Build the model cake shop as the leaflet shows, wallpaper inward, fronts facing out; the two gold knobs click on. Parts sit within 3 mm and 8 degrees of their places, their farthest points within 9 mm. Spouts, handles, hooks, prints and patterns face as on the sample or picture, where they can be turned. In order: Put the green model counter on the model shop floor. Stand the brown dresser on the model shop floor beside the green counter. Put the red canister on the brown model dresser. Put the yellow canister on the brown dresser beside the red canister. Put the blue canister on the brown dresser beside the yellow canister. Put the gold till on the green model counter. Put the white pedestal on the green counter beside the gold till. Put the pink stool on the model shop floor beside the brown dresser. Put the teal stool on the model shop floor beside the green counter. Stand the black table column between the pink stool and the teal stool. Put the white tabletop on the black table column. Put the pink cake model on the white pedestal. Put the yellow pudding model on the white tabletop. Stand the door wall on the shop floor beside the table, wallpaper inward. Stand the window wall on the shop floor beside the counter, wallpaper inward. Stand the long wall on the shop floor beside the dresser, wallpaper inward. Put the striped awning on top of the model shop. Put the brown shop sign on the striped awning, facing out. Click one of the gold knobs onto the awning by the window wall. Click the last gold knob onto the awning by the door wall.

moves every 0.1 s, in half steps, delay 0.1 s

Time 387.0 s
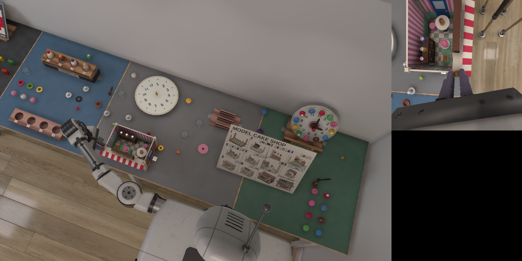C570 R404877365534594497491501400015e447826303

hold
R500490500
R500470500
R514454507500506500500
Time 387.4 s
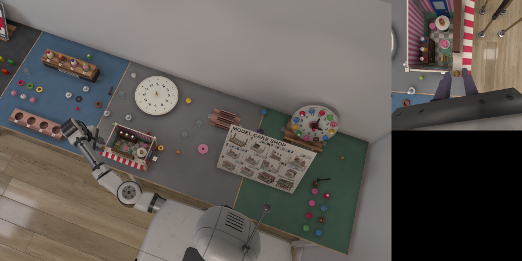C570 R404876365534594497491500400026e447825303

R538446516500514500500
R564448526500522500506e499470483
R585458532501528502500e496472482
R596466538501532502500e501470488
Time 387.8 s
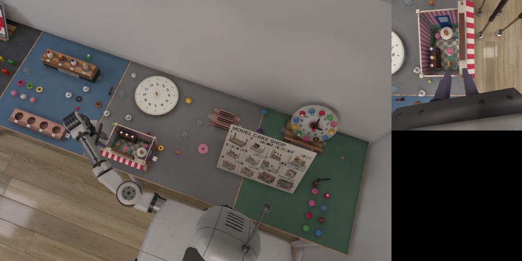C570 R411865368533594494482500402026e447820302

R601472538500534500500e507464501
R601476538500536500500e509468511
R602480537500536500500e510480517
R604482536501536502500e513474518
